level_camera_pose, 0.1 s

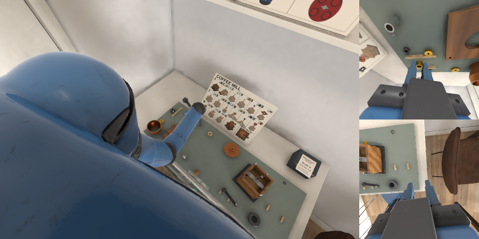R 525 708 -94, 16 97 20, 79 0 -61, 32. L 55 852 579, -20 89 41, -90 0 -44, 17. Base. Camera 932, 0 84 54, 100 0 0
R631677226516597520579500439032 L514713395480589541410500456017 B500500500

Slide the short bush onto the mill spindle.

L524708383484589543406500465012
